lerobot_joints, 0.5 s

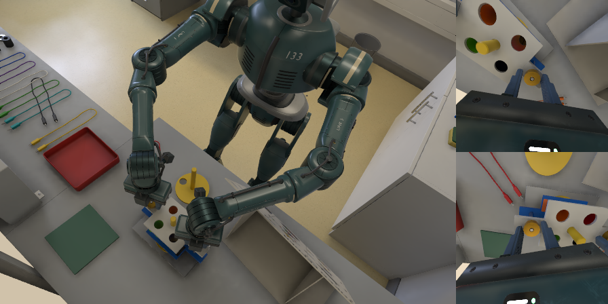R joints 86 7 -90 50 -93 87 -153, 596 -61 132, 0 1 -100, -27 96 1, 37. L joints 86 12 -91 49 89 -86 61, 610 109 131, 1 -2 -100, -40 91 -2, 38. Torso joints 404. Base. Camera 816 209 941, -52 -20 -83, -54 83 14
{"right_j1.pos": 85.8, "right_j2.pos": 7.4, "right_j3.pos": -89.5, "right_j4.pos": 49.5, "right_j5.pos": -92.9, "right_j6.pos": 86.7, "right_j7.pos": -153.2, "right_grip.pos": 33, "left_j1.pos": 86.3, "left_j2.pos": 12.3, "left_j3.pos": -90.7, "left_j4.pos": 48.8, "left_j5.pos": 88.8, "left_j6.pos": -85.5, "left_j7.pos": 60.5, "left_grip.pos": 35, "t1.pos": 403.6, "forward.pos": 0.0, "left.pos": 0.0, "turn_left.pos": 0.0}

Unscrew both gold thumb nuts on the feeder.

{"right_j1.pos": 85.4, "right_j2.pos": 7.9, "right_j3.pos": -89.0, "right_j4.pos": 50.6, "right_j5.pos": -93.6, "right_j6.pos": 87.2, "right_j7.pos": -87.1, "right_grip.pos": 36, "left_j1.pos": 85.6, "left_j2.pos": 12.2, "left_j3.pos": -89.5, "left_j4.pos": 48.4, "left_j5.pos": 87.7, "left_j6.pos": -85.7, "left_j7.pos": -5.6, "left_grip.pos": 35, "t1.pos": 404.9, "forward.pos": -0.2, "left.pos": -0.1, "turn_left.pos": 0.0}
